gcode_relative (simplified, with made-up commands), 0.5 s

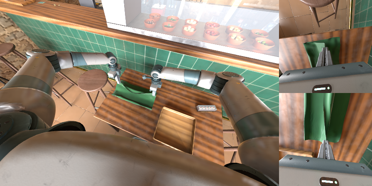R 562 -9 857, -1 -5 -100, 99 -15 -1, 2. L 615 329 857, -1 -5 -100, 99 -15 -1, 2. Base. Camera 125 17 1542, 52 12 -85, 23 -97 0

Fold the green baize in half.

T1 G91 G1 X20.5 Y-3.0 Z-42.7 A-0.1 B0.4 C-0.1 S0.0
T2 G91 G1 X21.1 Y-3.6 Z-43.0 A0.0 B0.0 C0.0 S0.0
